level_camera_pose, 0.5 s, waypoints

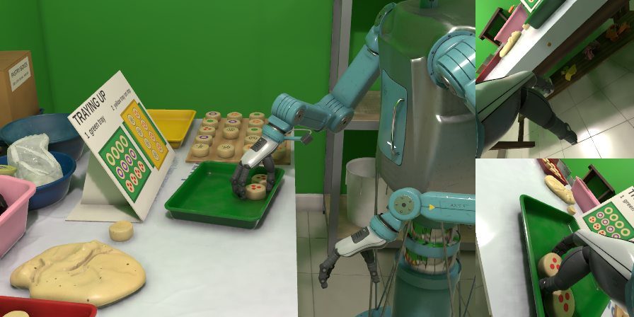R 38 646 1318, 0 100 0, -88 0 -47, 64, tips 15 7 124, 21 86 126, 4 86 125. L 243 753 1079, 0 100 0, 100 0 4, 96, tips 15 12 123, 21 -106 124, 4 -106 125. Base. Camera 1449, 0 39 92, 100 1 0
R509661579500600500412500453064t500500500i500500500m500500500 L561688520500600500600500504096t500500500i500500500m500500500 B500500500

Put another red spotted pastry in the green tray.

R508645583500600500408500461064i500499500
